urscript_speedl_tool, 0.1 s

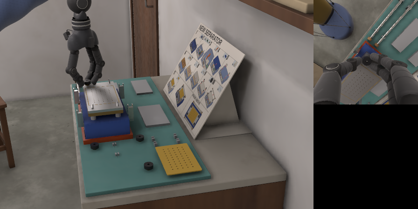R -252 516 1379, -1 100 0, 66 1 75, 21, tips 0 -22 176, 15 21 178, -15 22 178. Base. Camera 650, -1 41 91, 100 2 0

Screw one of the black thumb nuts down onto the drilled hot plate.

speedl(in_tool([-0.005, 0.006, 0.001, 0.01, 0.00, -0.75]), a=5)
rq_move(218)
set_thumb([0.000, 0.000, 0.000])
set_index([0.000, 0.000, 0.000])
set_middle([0.000, 0.000, 0.000])
set_base([0.000, 0.000, 0.00])
